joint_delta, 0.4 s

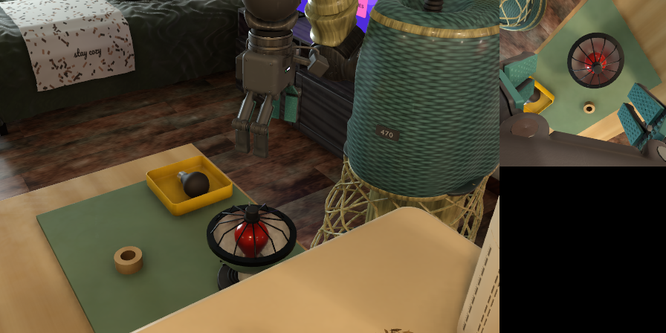R joints 158 3 27 94 -13 -68 107, 691 -8 304, -1 0 -100, 98 22 -1, 112. Torso joints 423. Camera 1309 424 731, -67 -51 -54, -61 79 1

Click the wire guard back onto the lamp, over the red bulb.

done
